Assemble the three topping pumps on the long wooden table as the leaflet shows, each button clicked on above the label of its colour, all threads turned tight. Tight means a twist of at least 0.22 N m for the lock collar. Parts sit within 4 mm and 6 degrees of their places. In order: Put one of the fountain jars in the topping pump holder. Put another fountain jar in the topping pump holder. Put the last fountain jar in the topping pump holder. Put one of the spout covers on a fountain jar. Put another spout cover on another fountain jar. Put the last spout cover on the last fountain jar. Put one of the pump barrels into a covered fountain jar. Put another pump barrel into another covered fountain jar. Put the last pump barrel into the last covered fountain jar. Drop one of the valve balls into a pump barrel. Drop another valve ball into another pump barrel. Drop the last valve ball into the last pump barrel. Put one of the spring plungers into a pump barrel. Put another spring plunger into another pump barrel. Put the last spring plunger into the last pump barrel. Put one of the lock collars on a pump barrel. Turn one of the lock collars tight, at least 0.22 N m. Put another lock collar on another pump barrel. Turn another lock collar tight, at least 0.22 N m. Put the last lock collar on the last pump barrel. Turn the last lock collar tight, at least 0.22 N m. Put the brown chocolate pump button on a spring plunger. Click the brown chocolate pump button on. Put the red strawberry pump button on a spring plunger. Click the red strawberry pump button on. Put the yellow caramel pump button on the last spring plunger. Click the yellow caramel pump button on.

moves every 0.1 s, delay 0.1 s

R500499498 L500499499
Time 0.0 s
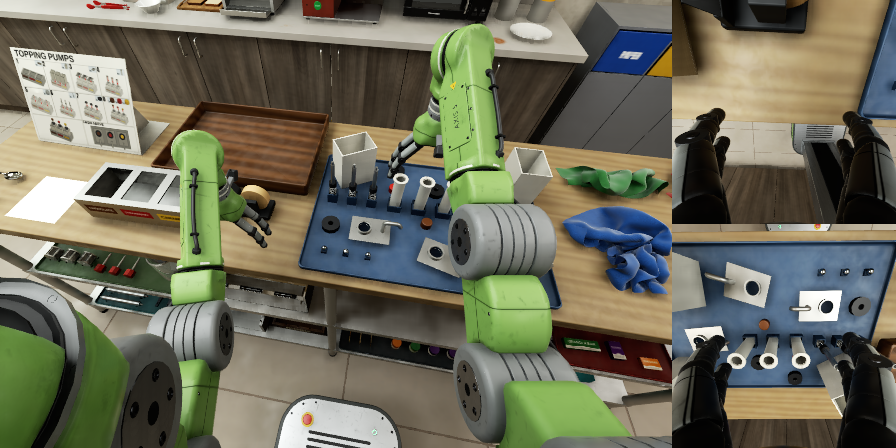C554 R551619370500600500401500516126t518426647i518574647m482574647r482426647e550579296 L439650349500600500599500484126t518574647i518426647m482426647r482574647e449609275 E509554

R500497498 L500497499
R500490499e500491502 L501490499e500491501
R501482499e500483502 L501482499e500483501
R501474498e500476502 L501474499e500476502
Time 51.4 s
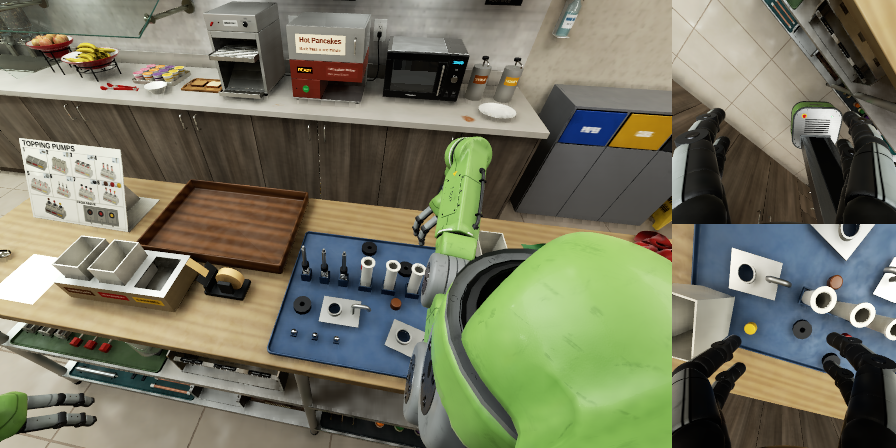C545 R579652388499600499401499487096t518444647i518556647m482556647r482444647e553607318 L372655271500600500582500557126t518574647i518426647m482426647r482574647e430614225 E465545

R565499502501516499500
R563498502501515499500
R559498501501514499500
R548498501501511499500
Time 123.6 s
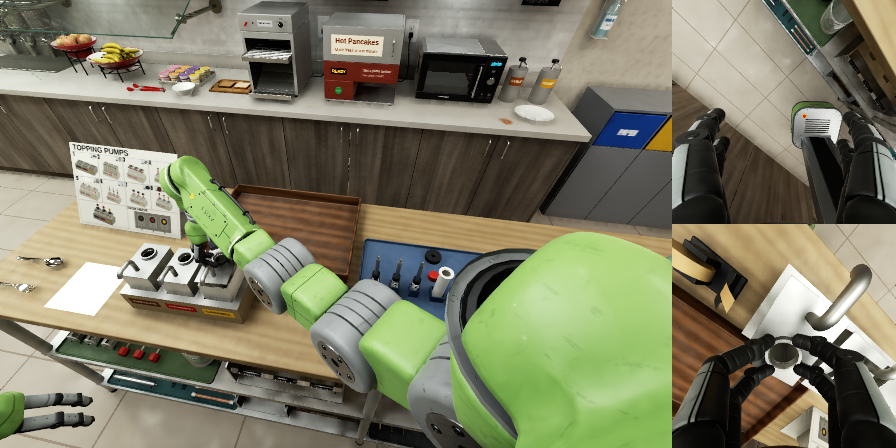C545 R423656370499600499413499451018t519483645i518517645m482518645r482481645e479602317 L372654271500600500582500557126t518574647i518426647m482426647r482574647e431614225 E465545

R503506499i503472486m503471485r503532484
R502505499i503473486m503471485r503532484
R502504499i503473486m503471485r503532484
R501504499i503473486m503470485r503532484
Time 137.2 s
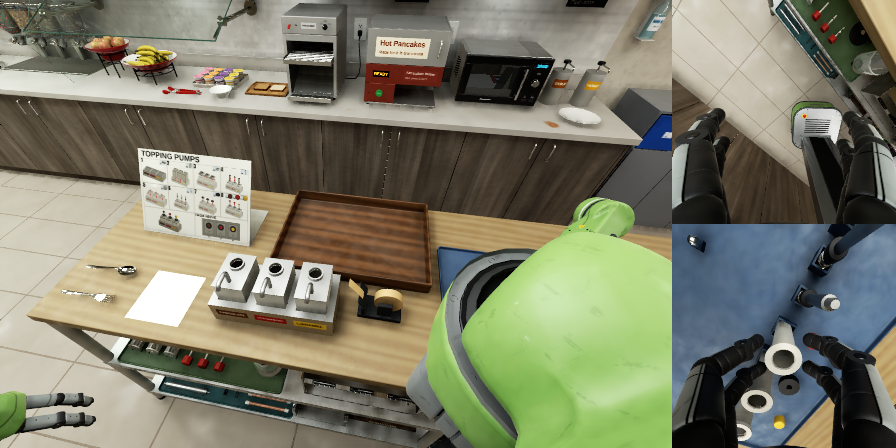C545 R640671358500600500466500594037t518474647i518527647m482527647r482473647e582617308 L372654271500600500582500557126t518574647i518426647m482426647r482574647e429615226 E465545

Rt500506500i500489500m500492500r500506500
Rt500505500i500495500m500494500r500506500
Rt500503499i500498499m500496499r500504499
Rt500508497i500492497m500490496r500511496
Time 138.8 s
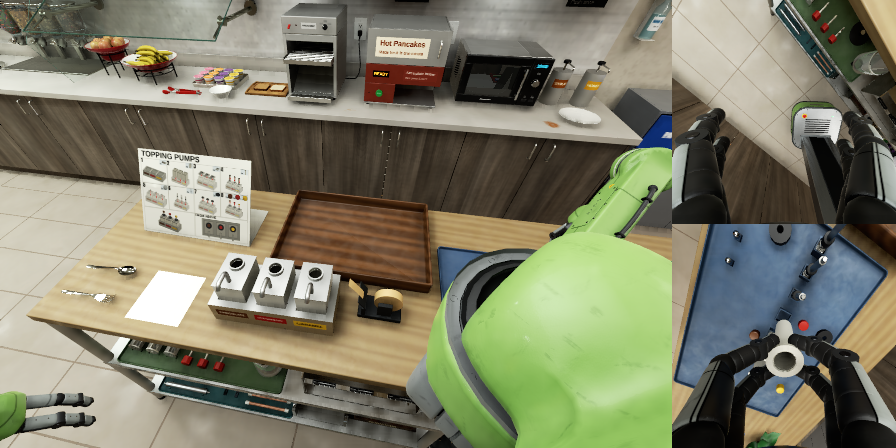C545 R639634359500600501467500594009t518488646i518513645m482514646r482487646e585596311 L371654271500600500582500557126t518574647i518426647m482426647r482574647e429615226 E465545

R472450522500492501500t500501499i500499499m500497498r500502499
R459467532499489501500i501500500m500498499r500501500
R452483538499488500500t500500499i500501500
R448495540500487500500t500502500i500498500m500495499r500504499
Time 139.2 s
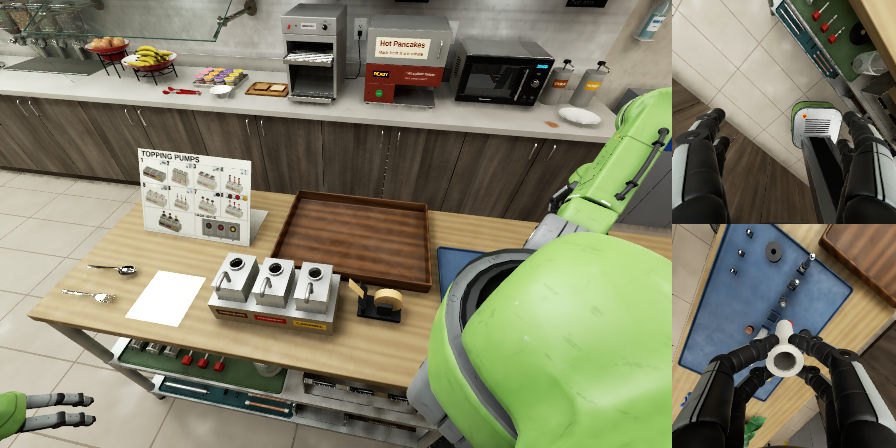C545 R627617370500600500456500590009t518488646i518513645m482514646r482487646e577582317 L371654271500600500582500557126t518574647i518426647m482426647r482574647e429615226 E465545

R446499538500487501500t500505499i500494498m500491497r500508497
R445499535500486501500t500506498i500491497m500489496r500510496
R444498532501486500500t500505498i500493497m500491497r500508497
R442498529501486500500t500502499i500497499m500495498r500504498
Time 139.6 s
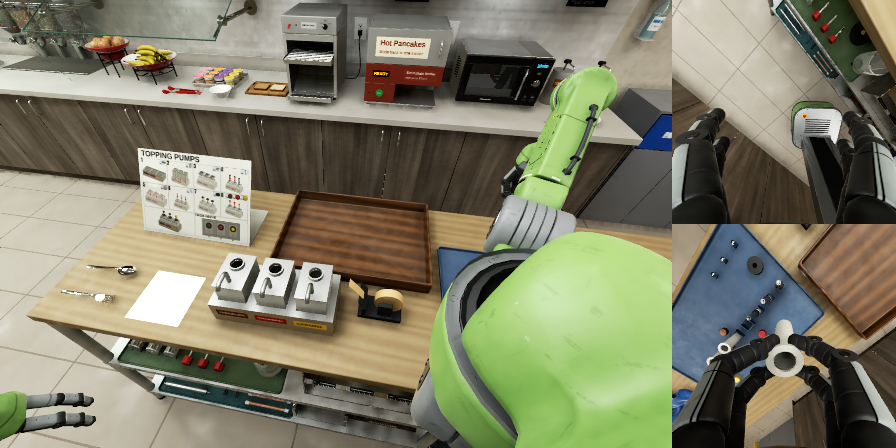C545 R605617385500600499439500580007t519489646i518512645m482513646r482488646e567582324 L372654271500600500582500557126t518574647i518426647m482426647r482574647e430615225 E465545

R439499526501487501500t499500500i500499500m500497499r500502499
R438499523500487501500i500501500m500498500r500501500
R437499521500487500500m500498500
R436498518500486500500
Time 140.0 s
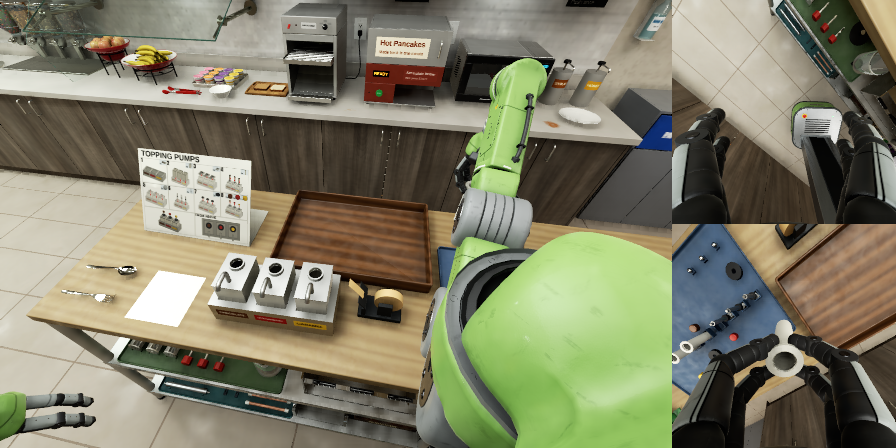C545 R580617397500600500425500567009t518488646i518513645m482514646r482487646e555582329 L372654271500600500582500557126t518574647i518426647m482426647r482574647e430615225 E465545

R436498515501486501500t500500499m500498499
R435498512501487501500r500501499
R435499508500487501500
R434499505500487500500t500503499i500497499m500494497r500504498
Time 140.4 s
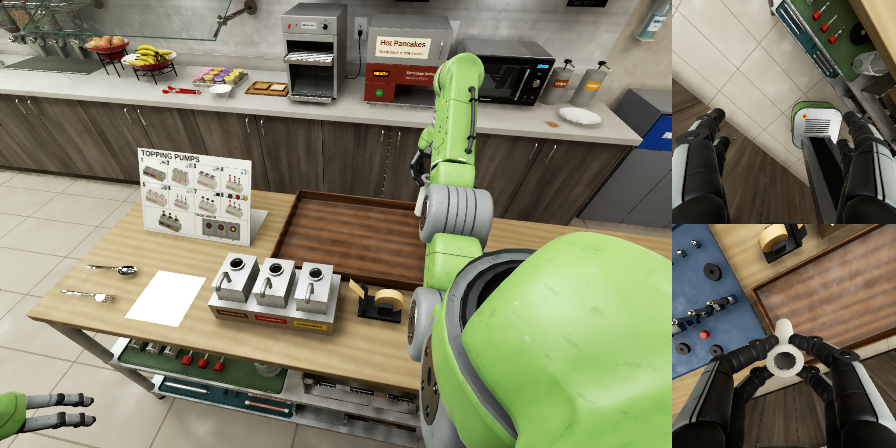C545 R554617403500600500414500551010t518487645i518513645m482514646r482487646e542582332 L372654271500600500582500557126t518574647i518426647m482426647r482574647e430615225 E465545

R434498502500486500500t500506498i500492497m500489496r500509497
R434498499500486501500t500509497i500488495m500485494r500514495
R434499496500487501500i500488495
R434499492501487501500i500490496m500488495r500512495
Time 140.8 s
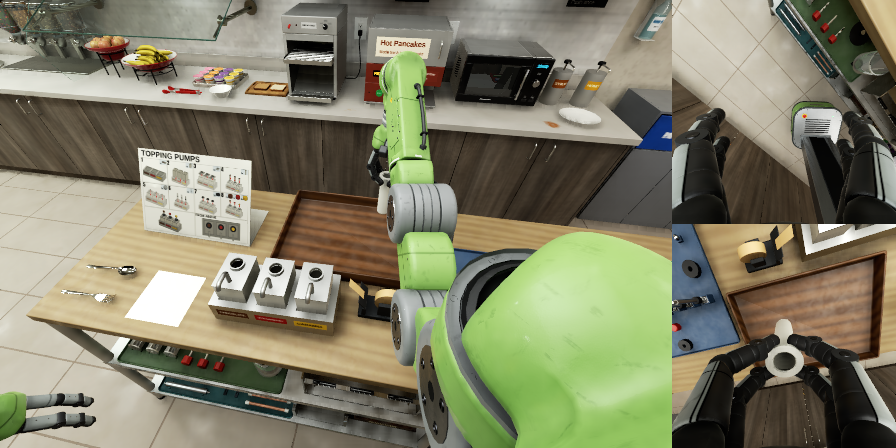C545 R527616405500600499406500533006t519489645i518511644m482512645r482488645e529581333 L372654271500600500582500557126t518574647i518426647m482426647r482574647e430615225 E465545

R434499489501487501500t500505498i500493497m500491496r500509496
R435498486500486501500t500503499i500495498m500493497r500507497
R436498483500486500500t499502500i500497499m500494498r500505498
R436498480500487500500m500495498r500504498
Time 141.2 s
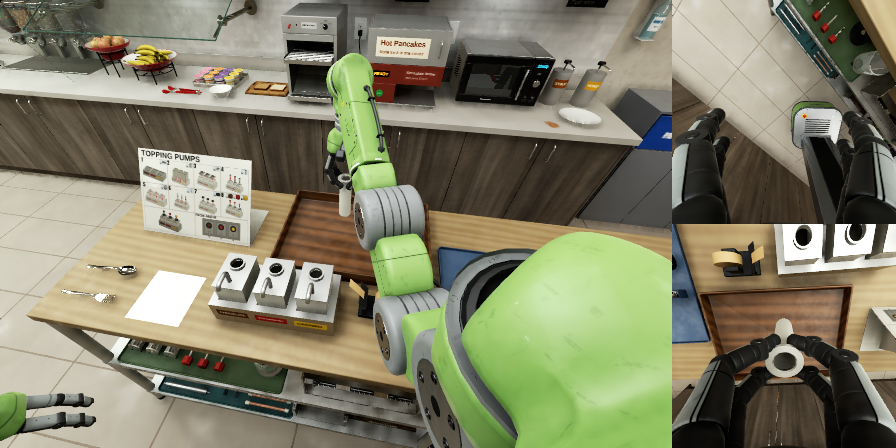C545 R500616401500600500401500515006t519489645i518511644m482512645r482488645e516582330 L372654271500600500582500557126t518574647i518426647m482426647r482574647e430615225 E465545

R438499477500487500500t499501500i500498500
R439499474500487501500i500499500m500496499r500503499
R440499472500486501500t500500499m500497499r500502499
R440499470500486501500i501500500m501498500r501501500
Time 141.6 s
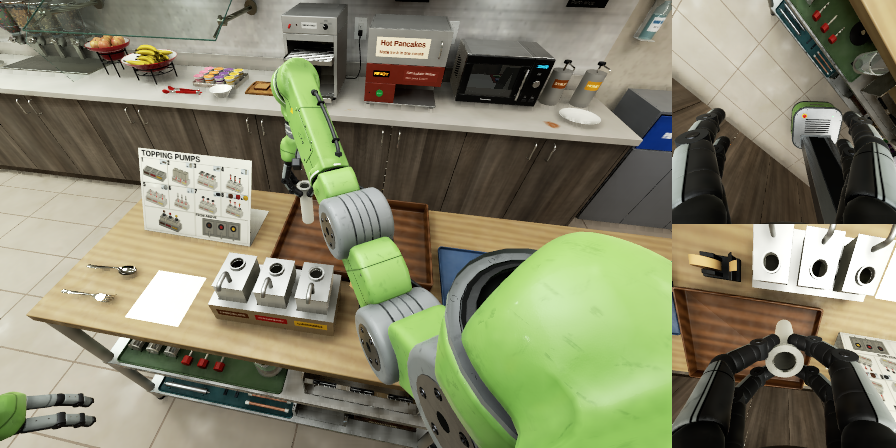C545 R474617392500600500400500496008t518488646i518512645m482513646r482488645e503582326 L372654271500600500582500557126t518574647i518426647m482426647r482574647e431615225 E465545

R442499470500487501500t499500500m501499500
R442499469500487501500t500502500i501498499m501495498r501504499
R443500468500487500500t500505499i501494498m501491497r501508497
R447505469500488500500i501495498m501492497
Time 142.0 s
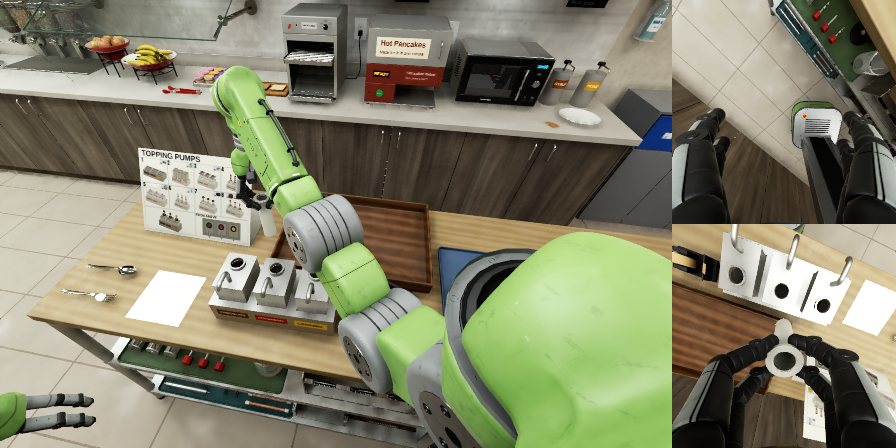C545 R450617380500600500403500477008t518488646i518512645m482513646r482487646e491582321 L372654271500600500582500557126t518574647i518426647m482426647r482574647e431615225 E465545

R454515472500489501500t500503499i501497499m501494498r501505498
R468523480500492501500t499501500i501499500m501497499r501503499
R485527490t499500500i501500500m501498499r501501500
R498522497t500499500i501501500m501499500r501500500
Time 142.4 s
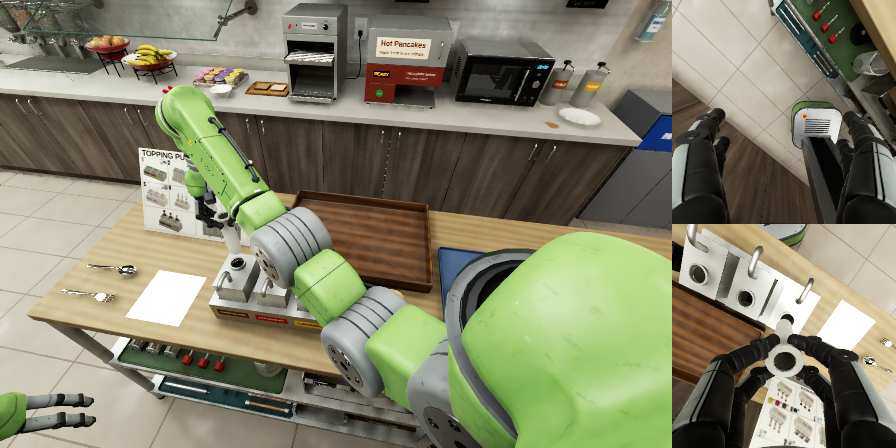C545 R433624371501600500407501464008t518488646i518512645m482513646r482488646e483588318 L372655271500600500582500557126t518574647i518426647m482426647r482574647e431615225 E465545

R503515499t500499500i501502500m501500500r501500500
R504506500r500499500
Rm501499500r501501500
R502500499t500502499i500497499m501496498r501503499
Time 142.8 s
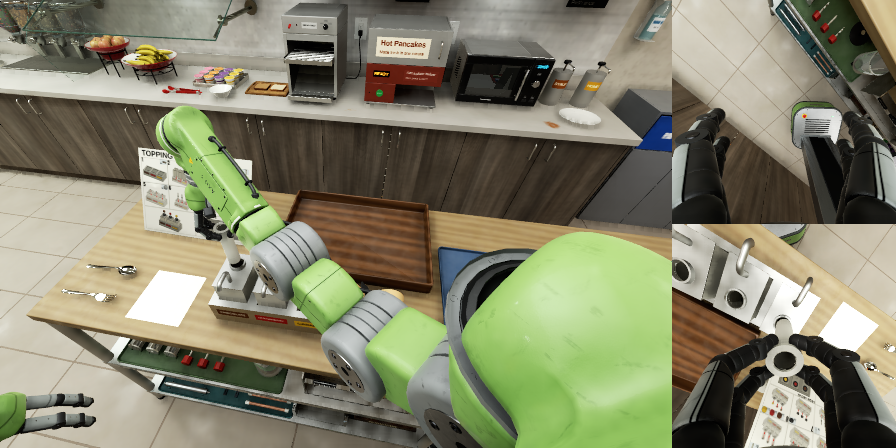C545 R432629370500600500407500464012t519487646i518514645m482514646r482486646e483592317 L372654271500600500582500557126t518574647i518426647m482426647r482574647e431615225 E465545

Rt500504498i500495498m501494497r501505498
Rr501505498
Ri501495498m501494498r501506498
R502498499t500505498i501492497m501492497r501508497
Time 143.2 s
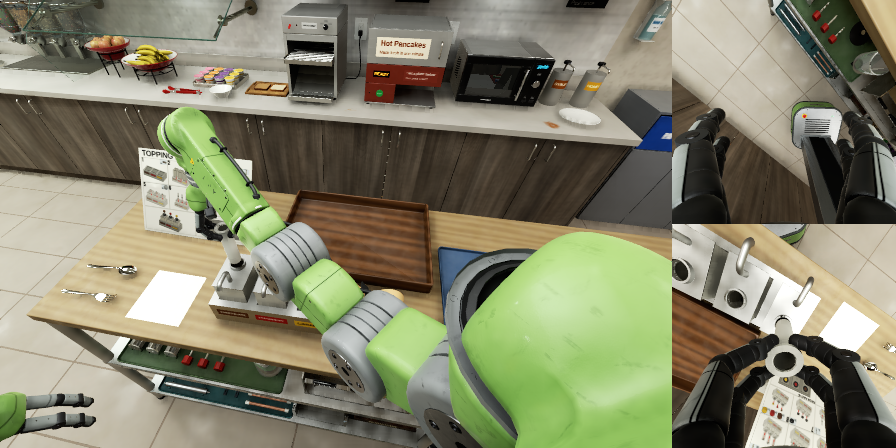C545 R432629370500600500407500464009t519488645i518513645m482513645r482488646e483592318 L372654271500600500582500557126t518574647i518426647m482426647r482574647e431615225 E465545

Rt500506498i501491497m501490497r501509497
Rm501490496r501509496
hold
Rt499504498i501493498m501493497r501507497
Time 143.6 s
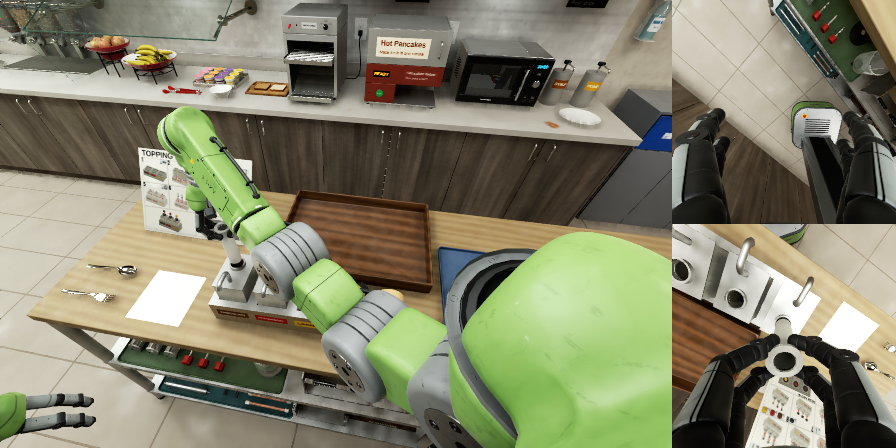C545 R432629370500600500407500464007t519489645i518512645m482512645r482489645e483592318 L372654271500600500582500557126t518574647i518426647m482426647r482574647e431615225 E465545

R503499499t499503499i501495498m501494498r501506498
Rm501495498r501505498
Ri501496498m501495498
Rt500503499i501496499m501495498r501504499e505481496
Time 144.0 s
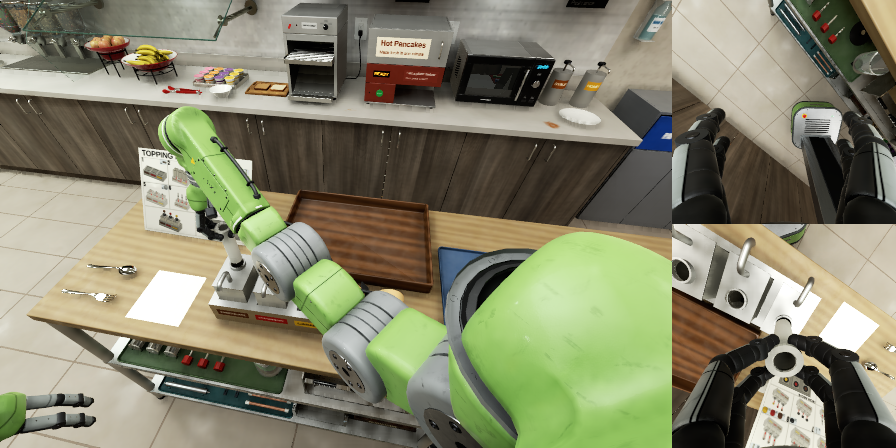C545 R433629370500600500407500464008t518488646i518512645m482512645r482488645e483592318 L372654271500600500582500557126t518574647i518426647m482426647r482574647e431615225 E465545

Ri501496499m501495498r501504499e505481496
Ri501496499m501495498r501504499
Ri501496498m501495498r501504498
R502500498i501496498m501496498r501504498
R503506497501500502500i501496499m501496499r501504499
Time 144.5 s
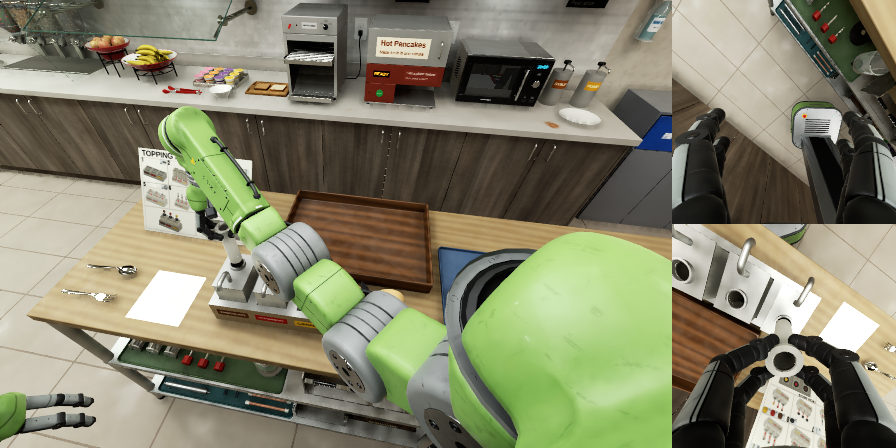C545 R433629370500600500407500464009t519488646i518512645m482512645r482488645e483592317 L372654271500600500582500557126t518574647i518426647m482426647r482574647e431615225 E465545

R504512497502500503500t499502499i501496499m501496499r501504499e506516496
R503516498t499503499i501495498m501495498r501505498e506515496
R502518499501500501500i501495498m501495498r501505498e504511498
R501526499i501496498m501495498r501504498e503513497
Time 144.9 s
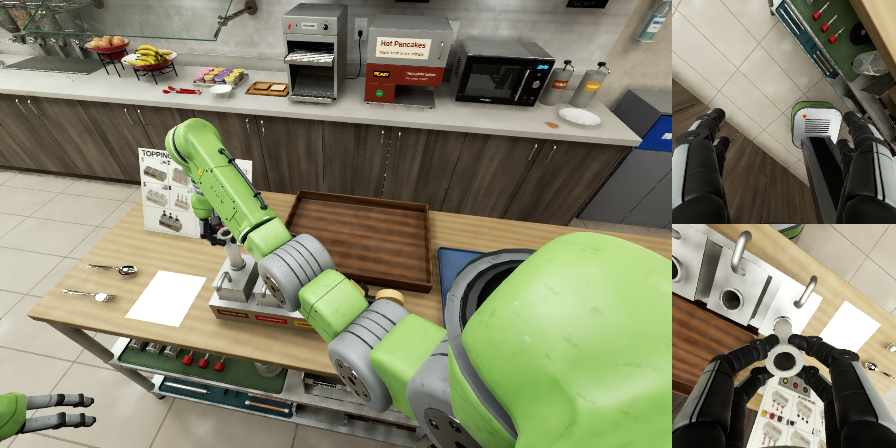C545 R433636370497600502407498464009t518488646i518512645m482513645r482488645e485598316 L372654271500600500582500557126t518574647i518426647m482426647r482574647e431615225 E465545

R501533499t500503499i501497499m501496499r501503499
R501536499i501497499m501496499r501503499
R502536499i501496499m501495498r501504499
R502531499i501496499m501495498r501504499
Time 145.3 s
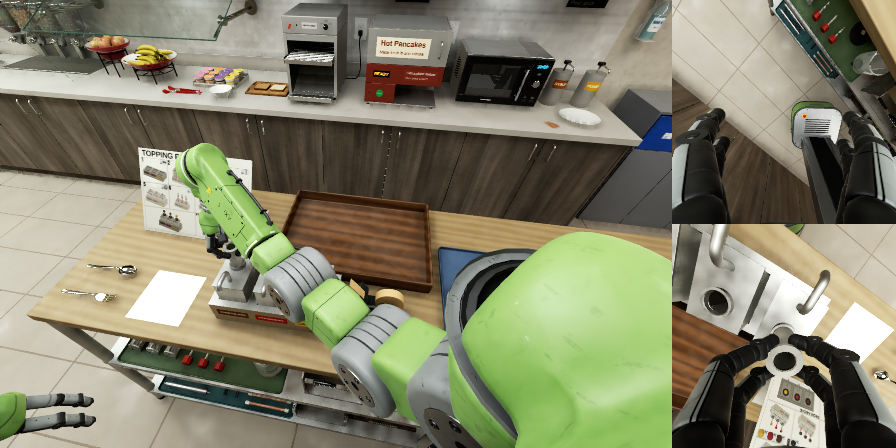C545 R433650370498600502407498464009t519488646i518513645m482513646r482488646e487606314 L372654271500600500582500557126t518574647i518426647m482426647r482574647e431615225 E465545

R502524499
R502516499i501496499m501496499r501503499
R502509499t499502500i501497499m501497499r501503499
R501503499i501497499m501497499r501503499
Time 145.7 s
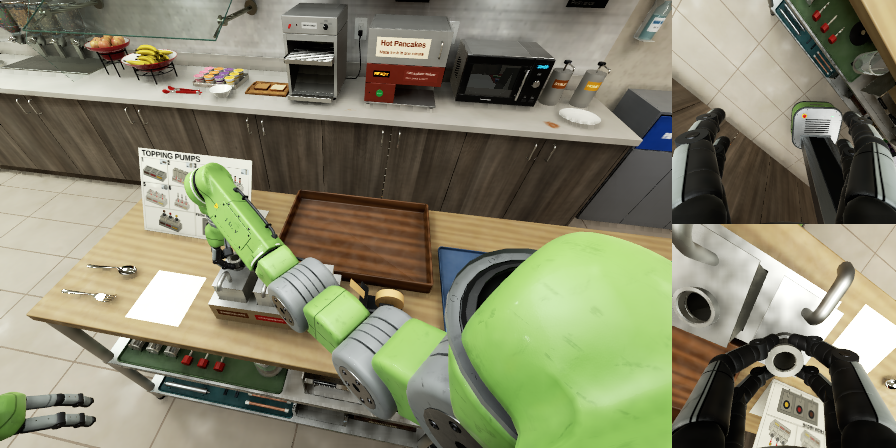C545 R433658370497600502407498464009t519488646i518513645m482513646r482488646e487610314 L372654271500600500582500557126t518574647i518426647m482426647r482574647e431615225 E465545

Ri501497499m501497499r501503499
R501502499t500501499i501498499m501497499r501502499
Ri501499500m501498500r501501500
Rt499500500i501500500m501499500r501500500
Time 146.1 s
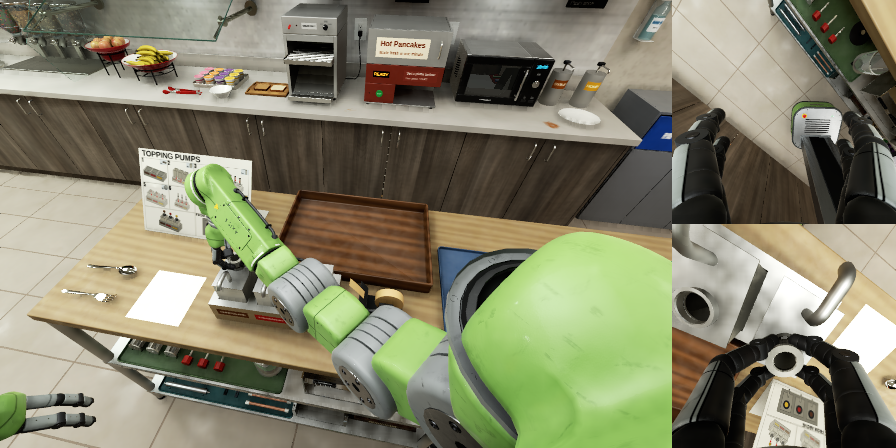C545 R433658370497600502407498464009t519488645i518513645m482513646r482488646e487610314 L372654271500600500582500557126t518574647i518426647m482426647r482574647e430615226 E465545

Rt500502500i501497499m501496498r501503499
Rt500505499i501492497m501491496r501508497
Rt500504499i501492497m501492496r501507497
Rt500503499i501495498m501495498r501505498
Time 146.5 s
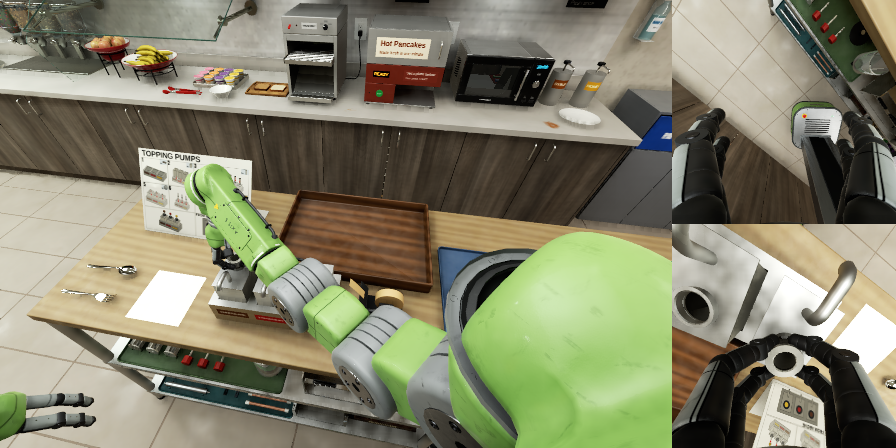C545 R433658370497600502407498464008t519488645i518512645m482512645r482488645e487610314 L372654271500600500582500557126t518574647i518426647m482426647r482574647e430615226 E465545

Rt500501500i500499500m500499500r500501500
Rt500499500i500501500m500501500r500499500
Rt500498500i500502500m500502500r500498500
Rt500497500i500502500m500502500r500497500
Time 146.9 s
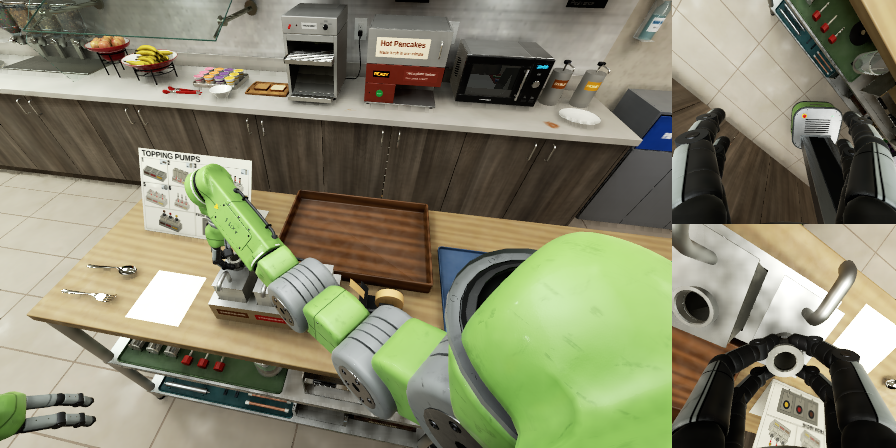C545 R433658370497600502407498464010t519488645i518514645m482514646r482487646e487610314 L372654271500600500582500557126t518574647i518426647m482426647r482574647e430615225 E465545

Rt500496500i500503500m500503500r500497500
Rt500492501i500507500m500506500r500493500
Rt500485502i500515501m500513500r500485501
Rt500484502i500515501m500512500r500484501
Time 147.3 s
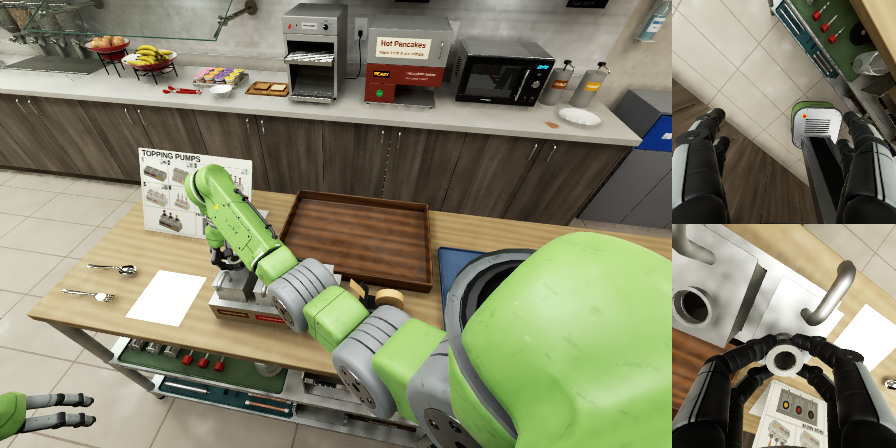C545 R433658370497600502407498464025t519480646i518521646m482521646r482483645e487610314 L372654271500600500582500557126t518574647i518426647m482426647r482574647e431615225 E465545

Rt500492501i500508501m500507501r500483502
Rt500499500i500501500r500495500
Ri500498500r500501500
Rm500499500r500504500
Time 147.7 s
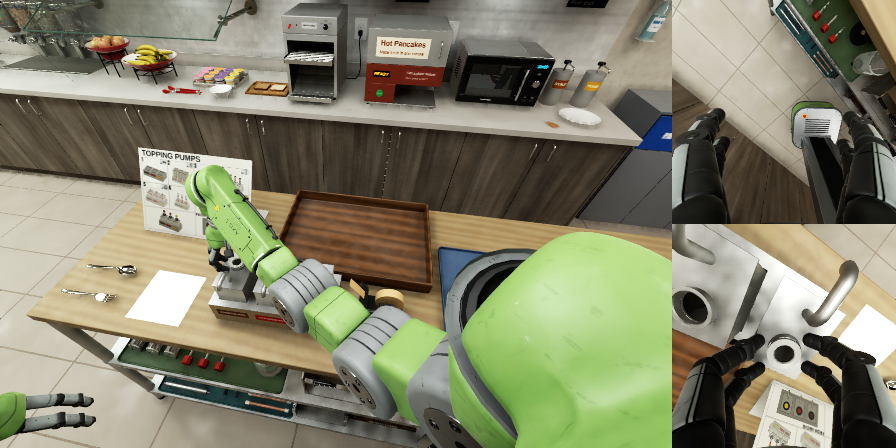C545 R433658370497600502407498464040t519472647i518528646m482528647r482470646e487610313 L372654271500600500582500557126t518574647i518426647m482426647r482574647e431615225 E465545

hold
R502497499
R508488501500501500500r500501500
R517479505500503500500
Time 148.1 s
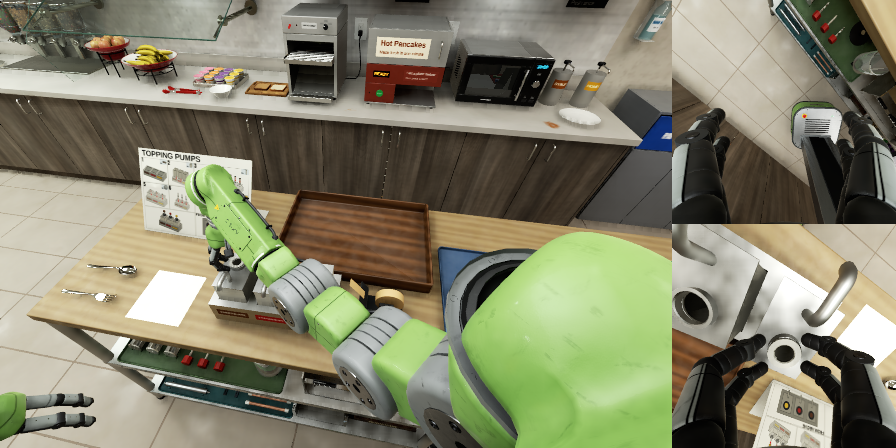C545 R434657370497600502407498464038t519473646i518527646m482527647r482473646e488610314 L372654271500600500582500557126t518574647i518426647m482426647r482574647e431615225 E465545

R534481512499507499500
R550490518499510499500
R560497521498512499500
R563499522498513498500
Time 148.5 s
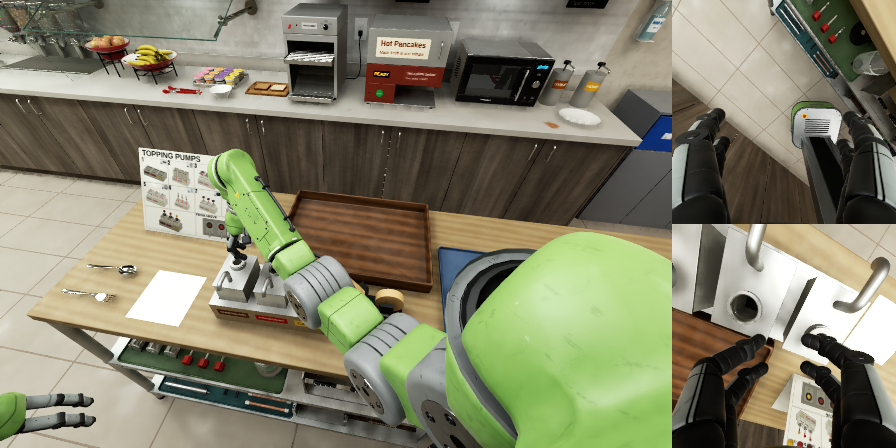C545 R451652377498600501403498476038t519473646i518527646m482527647r482473646e497611316 L372654271500600500582500557126t518574647i518426647m482426647r482574647e431615225 E465545

R563499523499513498500
R562500522499513499500
R561499521499513499500
R562499521500514499500
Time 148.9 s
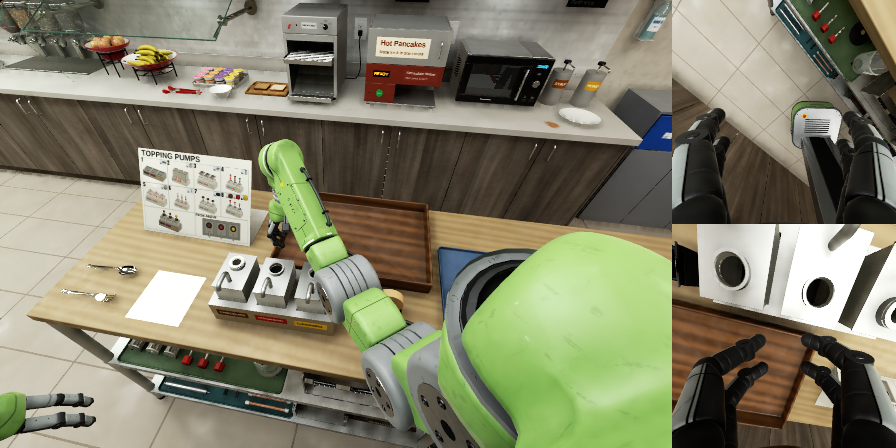C545 R476652386499600500400499495038t519473646i518527646m482527647r482473646e508612319 L372654271500600500582500557126t518574647i518426647m482426647r482574647e430615225 E465545

R562500522500514499500
R561500521500514499500
R561499521500513499500
R561499521500513500500
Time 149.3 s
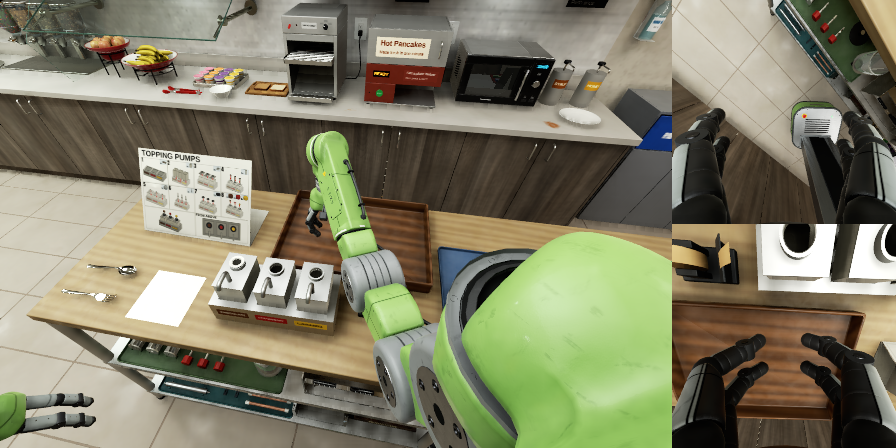C545 R501652395499600500401500514038t519473646i518527646m482527647r482473646e519612323 L372654271500600500582500557126t518574647i518426647m482426647r482574647e430615225 E465545

R561499522500513500500
R560499521501513499500
R557499519501512499500
R552498517501511499500
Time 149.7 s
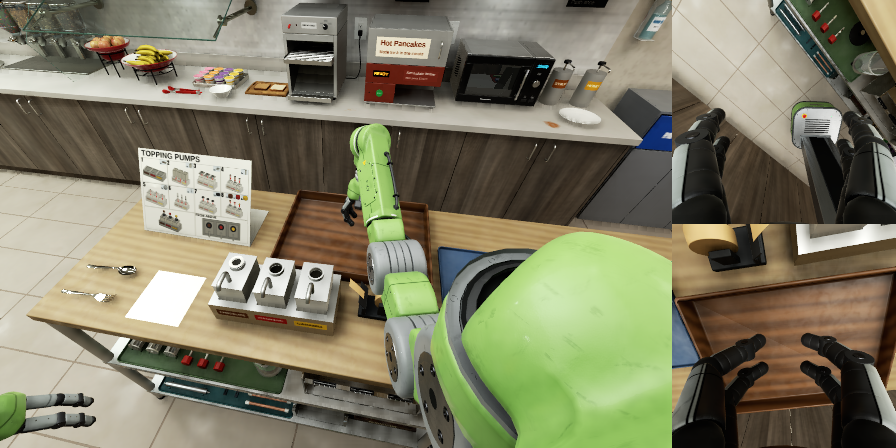C545 R525652404499600500405499532038t519473646i518527646m482527647r482473646e530610329 L372654271500600500582500557126t518574647i518426647m482426647r482574647e430615225 E465545

R541498513501508500500
R530499509501506500500
R518499505500504500500
R510498503500502499500
